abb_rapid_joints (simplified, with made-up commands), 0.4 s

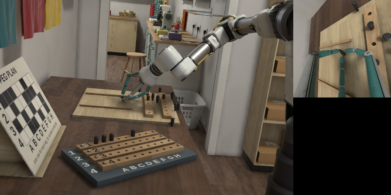R joints 65 75 -98 122 16 -74 -71, 575 -466 29, 56 -43 -71, -56 44 -71, 25, tips 0 -19 200, 17 9 199, -17 9 199. Torso joints 333. Base. Camera 471 1026 453, 1 -96 -27, -100 -3 9
MoveAbsJ [65.3,74.5,-98.2,121.7,16.0,-73.8,-71.0], v10, fine, tool0;
g_MoveTo 25.0;
Set_thumb [0.0,-18.8,199.8];
Set_index [16.5,9.2,199.4];
Set_middle [-16.6,9.2,199.5];
Set_torso [332.9];
Set_base [0.0,0.0,0.0];

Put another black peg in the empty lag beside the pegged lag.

MoveAbsJ [65.1,74.5,-98.2,121.1,16.0,-73.2,-71.0], v10, fine, tool0;
g_MoveTo 11.3;
Set_thumb [0.0,-10.5,197.8];
Set_index [8.9,5.2,197.4];
Set_middle [-9.4,5.2,197.4];
Set_base [0.0,0.2,0.0];
